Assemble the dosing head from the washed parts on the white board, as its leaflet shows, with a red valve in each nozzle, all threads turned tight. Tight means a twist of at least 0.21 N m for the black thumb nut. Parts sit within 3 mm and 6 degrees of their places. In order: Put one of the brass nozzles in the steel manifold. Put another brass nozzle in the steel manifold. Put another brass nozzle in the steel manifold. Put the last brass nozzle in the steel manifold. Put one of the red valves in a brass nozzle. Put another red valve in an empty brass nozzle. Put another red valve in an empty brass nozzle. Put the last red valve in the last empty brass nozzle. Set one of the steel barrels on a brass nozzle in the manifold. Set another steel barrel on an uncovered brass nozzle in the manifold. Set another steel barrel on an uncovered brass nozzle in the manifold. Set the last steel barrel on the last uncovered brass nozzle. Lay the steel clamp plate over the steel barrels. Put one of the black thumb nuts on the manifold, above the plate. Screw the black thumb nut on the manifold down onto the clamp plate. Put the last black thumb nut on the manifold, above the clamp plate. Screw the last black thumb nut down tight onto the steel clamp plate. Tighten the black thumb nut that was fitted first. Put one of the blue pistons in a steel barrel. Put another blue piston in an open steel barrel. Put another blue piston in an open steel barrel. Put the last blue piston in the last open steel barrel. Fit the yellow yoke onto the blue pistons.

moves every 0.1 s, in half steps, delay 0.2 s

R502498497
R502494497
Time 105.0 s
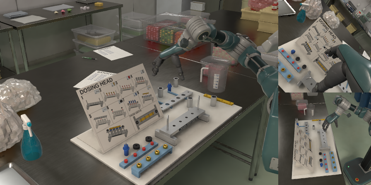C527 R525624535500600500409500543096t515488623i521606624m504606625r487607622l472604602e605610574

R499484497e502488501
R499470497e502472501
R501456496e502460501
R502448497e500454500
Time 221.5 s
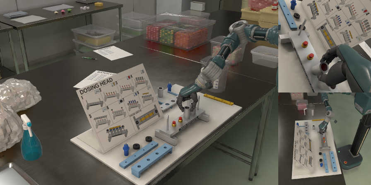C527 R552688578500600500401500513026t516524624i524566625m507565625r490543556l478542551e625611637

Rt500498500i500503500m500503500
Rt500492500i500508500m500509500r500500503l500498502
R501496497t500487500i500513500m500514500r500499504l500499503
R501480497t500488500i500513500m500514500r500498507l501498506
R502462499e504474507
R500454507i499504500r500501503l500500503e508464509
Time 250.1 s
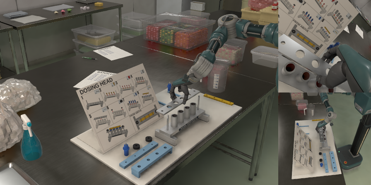C527 R542675578500600501426499568040t516518624i523573626m506573625r490543556l480538554e606601625

R506494494
R509496492498500501500
R509496492
R510496489
R510494489498498501500
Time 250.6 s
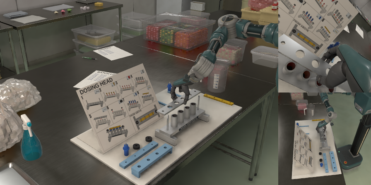C527 R543676577500600501426499568040t516518624i523573626m506573625r490543556l480538554e606601626

R510496489
R509496492
R509496492
R508496490498500501500
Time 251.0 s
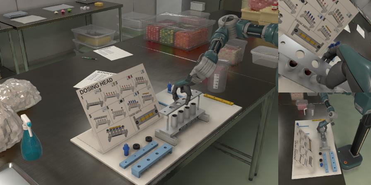C527 R545676576499600500426500567040t516518624i523573626m506573625r490543556l480538554e607601626

R510494489
R511494491e501492502
R509494492498498501500
R508496490
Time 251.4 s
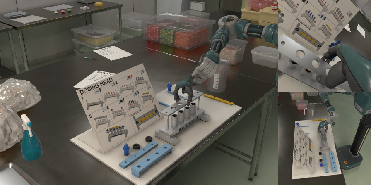C527 R547676574499600499426500567040t516518624i523573626m506573625r490543556l480538554e607602626

R507496493
R504496495
R502500496
R501504497
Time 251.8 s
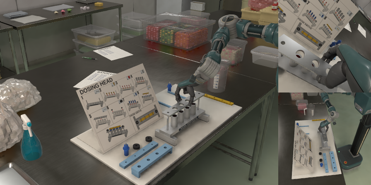C527 R548676573498600498425500566040t515518624i523573626m506573625r490543556l480538554e607601626

R501506497
R501504497
R502504496
R501506497
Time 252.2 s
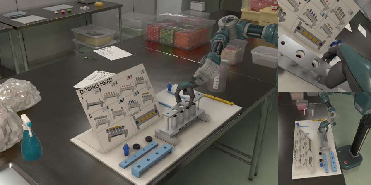C527 R548677573499600498425500566040t515518624i523573626m506573625r490543556l480538554e607602626

R501506497
R501506497
R502504496
R502506496
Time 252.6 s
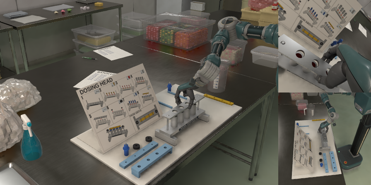C527 R548680573498600498425500566040t515518624i523573626m506573625r490543556l480538554e607604626

R501506497
R501506497
R501504497
R501506497
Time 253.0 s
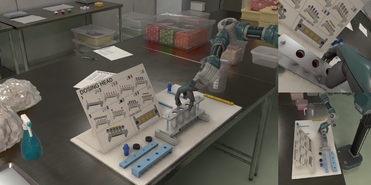C527 R548682573499600498425500566040t515518624i523573626m506573625r490543556l480538554e607605626

R501504497
hold
R501496497
hold
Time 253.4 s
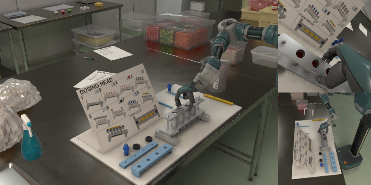C527 R548683573498600498425500566040t515518624i523573626m506573625r490543556l480538554e607606625

R501496497
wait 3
R501492497
R501490497
hold
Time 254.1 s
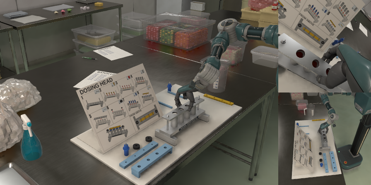C527 R548683573498600498425500566040t515518624i523573626m506573625r490543556l480538554e607606625

hold
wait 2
R501494497500502500500
hold
hold
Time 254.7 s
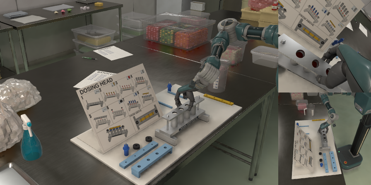C527 R548682573499600498425500566040t515518624i523573626m506573625r490543556l480538554e607606626

R502498499
R503500498
R503502498
R501502497
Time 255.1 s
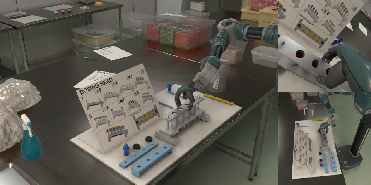C527 R548682573499600498426500567040t515518624i523573626m506573625r490543556l480538554e607606625

R501502497
hold
R502498496
hold
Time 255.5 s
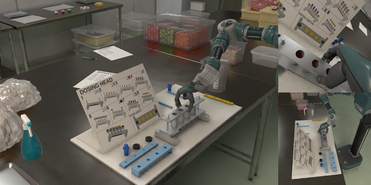C527 R548683573498600498426500567040t515518624i523573626m506573625r490543556l480538554e607607625

hold
R501500497t501518496i499489498m500492498l499500500
Rt500499500i500499500m500499500l500500501
Ri500501500m500501500l501500500
R502498496t500499500i500502500m500502500l501500500
Rt500499500i500502500m500502500
Rt500498500i500502500m500503500
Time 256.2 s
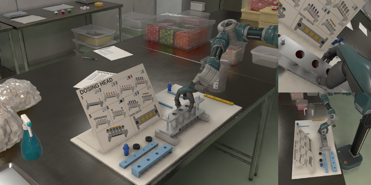C527 R548683573498600498426500567044t515515624i523575626m506574625r490543556l479538554e607607625

Rt500494500i500508500m500509500r500498504l500500502
R501498497m500508500
R501484497t500497500i500505499m500504500r500498507l500501504
R501464497i500501499
R502440499t500501500r500500504l500501503e504464507
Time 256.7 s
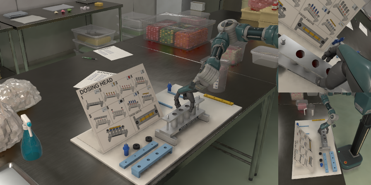C527 R548683573499600498426500567056t515511624i523582626m506583625r490541559l479538556e607607625

R500428500m501499500r500500502e505452509
R499434498r500500502e502462508
R501452497r500500502e503476505
R502476496
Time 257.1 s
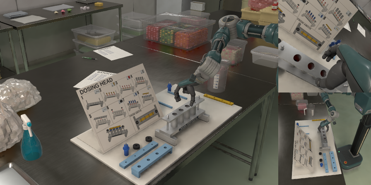C527 R548673573498600498426500567057t515511624i523583625m506583625r490541564l478539559e607600627

R501490497r500500501
hold
hold
B500503502
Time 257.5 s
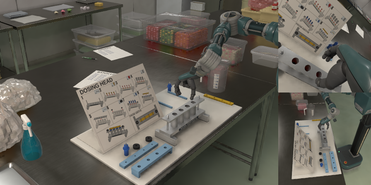C527 R548667573499600498426501567056t515511624i523583625m507582625r490541566l478539560e608597627

B500512508
B500526518
B499540527
B498551535
B498559540
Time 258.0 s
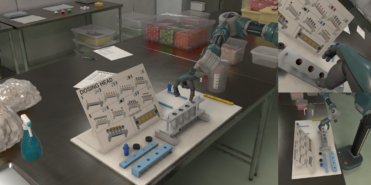C527 R545667568498600497424501565056t515511624i523583625m507582625r490540566l478539560e603597622

B498563542
B498563542
B498559540
B498552536
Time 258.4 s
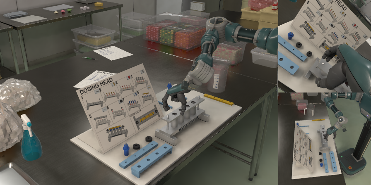C527 R531667534499600498418501557056t515511624i523583625m507582625r490540566l478539560e583597595

B498543530
B499531521
B500517512
hold
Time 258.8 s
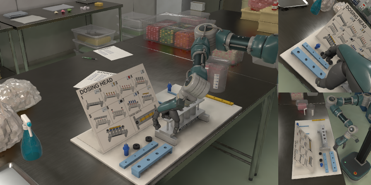C527 R521667500499600498412500548056t515511624i523583625m507582625r490540566l478539560e567597567

hold
hold
hold
hold
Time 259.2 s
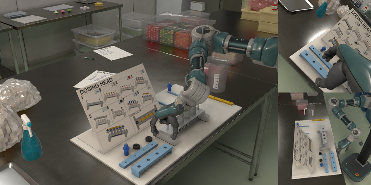C527 R519667494499600497411500546056t515511624i523583625m507582625r490540566l478539560e564597562

hold
hold
hold
hold
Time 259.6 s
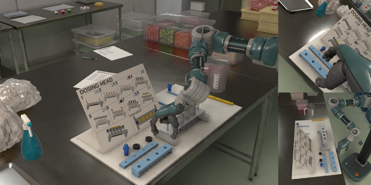C527 R519667494499600497411501546056t515511624i523583625m507582625r490540566l478539560e564597561

E491499
E468496
E436492
E409488
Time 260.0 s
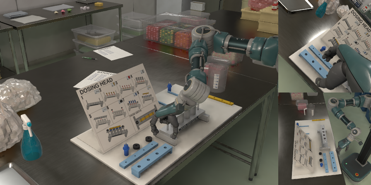C527 R519667494499600497411501546056t515511624i523583625m507582625r490540566l478539560e564597562

E399486
E412488
E443492
hold
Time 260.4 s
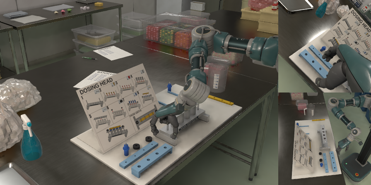C527 R519667494499600497411501546056t515511624i523583625m507582625r490540566l478539560e564597561

hold
hold
hold
hold
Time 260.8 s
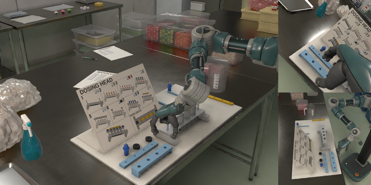C527 R519667494499600497411501546056t515511624i523583625m507582625r490540566l478539560e564597561

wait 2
Rt500497501i499504501m499494498
Rt500490501i497512501m498478488
Rt500482500i494516500m499466470
Rt500481498i494517498m500470457
Rt500487498i495511498
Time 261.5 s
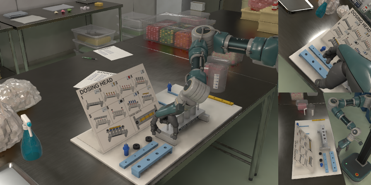C527 R519667494499600497411501546059t515504625i522591626m505567618r490540566l478539560e564597561

Rm501495483
Rm501498493
Rm500500495
R499502499t500502501i499497501
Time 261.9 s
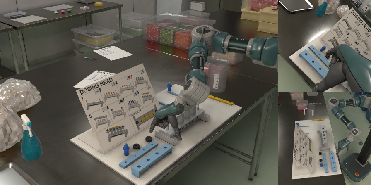C527 R519667494499600497411501546070t515488623i516604624m506543579r490540566l478539560e564597561

R487508507500494500500t500508501i499491501
R476516519500486500500t500513501i499488501
R462524530500476500500t500513501i500489498
R458530535500468500500i500490491
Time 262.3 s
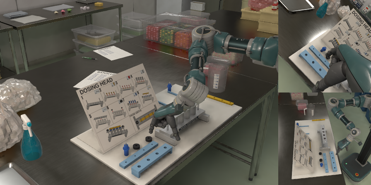C527 R518668495499600497410501544063t515492624i515597626m506544575r490540566l478539560e564597562

R457532533500464503500i501489484e526506531
R461530532500462503500t500500497i501489485e526500531
R464526529499462501500t500504493i500497492
R466524529500462500500t501509486i501497497
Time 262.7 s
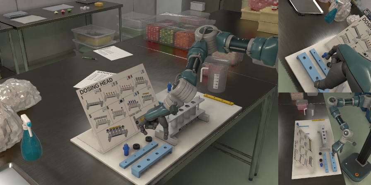C527 R509674503500600498403500523043t515504625i515581613m506544575r490540566l478539560e569599568

R469526529500462500500t501511484
R474526530500462503500t500508491i500499499
R476526533500462503500t500505501i501493498m501500498r500500499l501500499
R481526534499462501500t500499499i500499500m501500500r500499500l501500500e509492508
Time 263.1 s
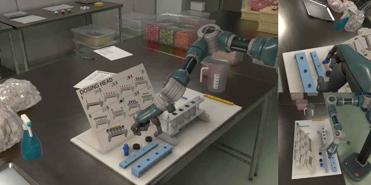C527 R502679509501600498400501496031t516514610i516577608m506544575r490540566l478539560e573599572

R485526533500462500500t499500499i500498499
R489526534500462500500t500507496i501495499m500500498r500500498l500500498
R495528537500462500500t501502497i500502500m499500500r500501500l500500501e504496504
R496524538500464503500t501500498r500500501l500500501e509510508
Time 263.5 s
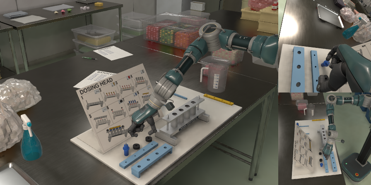C527 R498685516501600499405500469027t515516609i517574607m507544574r490540566l479539559e575598574

R502524538500464503500l500500501e520536517
R505524538500464503500m500500501e527554521
R508522538500462503500
R512524539501460501500
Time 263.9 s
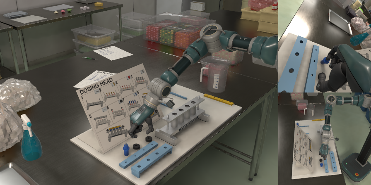C527 R497690525500600499416500446027t516518607i516576607m506544574r490540566l479539560e577600576

R515524539500460500500
R519526541500460500500
R520528545500460503500
R520528548500462503500
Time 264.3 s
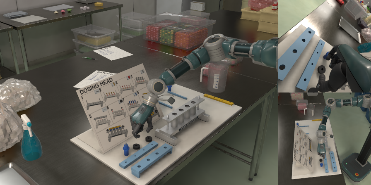C527 R499696533501600499433500426027t516518607i516576607m506544574r490540566l479539560e582612579

R520534551501462501500
R519538549501466501500
R516538535500476500500
R510532518e491518486
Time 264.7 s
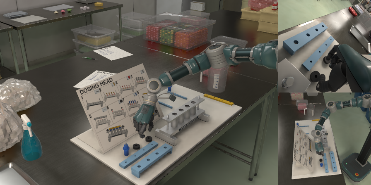C527 R503702544500600499455499411027t516518607i516576607m506544575r490540566l479539560e585620579

R504518504
hold
R501500499
hold
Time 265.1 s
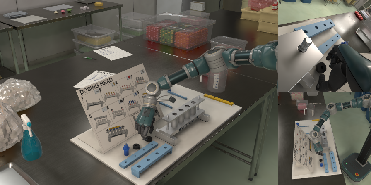C527 R505708548500600499462499408027t516518607i516576607m506544575r490540566l479539560e584624577

R503502497
R501512496501500501500
R500524494
R499526496503500500500
R500520497
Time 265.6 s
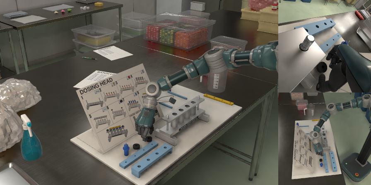C527 R505710548500600499461499408027t516518607i516576607m506544575r490540566l479539560e584625576

R503510497
hold
hold
hold
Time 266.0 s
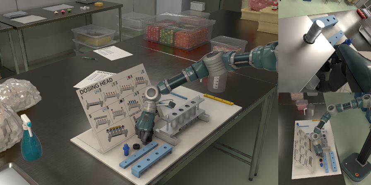C527 R505714547500600500462500408027t516518607i516576607m506544575r490540566l479539560e583628574

hold
Rt500503499i500498500
Rt500505500i500495501
hold
Ri501495500
Ri501495500
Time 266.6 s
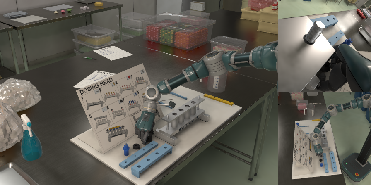C527 R505714547500600500461500408022t516521607i517573608m506544575r490540566l479539560e583628574

Rt501501500i501495500
Rt500496500i500495500
Ri500495500
Ri500495500
